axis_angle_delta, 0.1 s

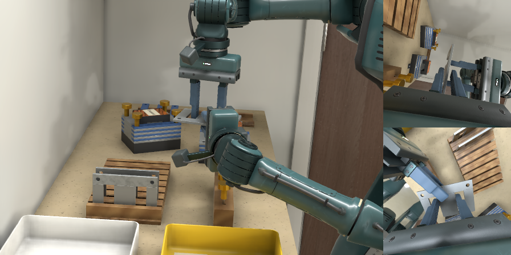R 432 -64 177, -1 -1 -100, 91 -42 0, 40. L 435 -40 168, 10 -100 0, 1 0 100, 17. Base. Camera 646 1118 553, -15 -94 -32, -99 14 5

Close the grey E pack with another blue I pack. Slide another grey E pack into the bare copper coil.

right position: -0.1 0.0 0.1; gripper: 2.7
left position: -0.1 0.3 0.0
base: 0.0 0.0 0.0
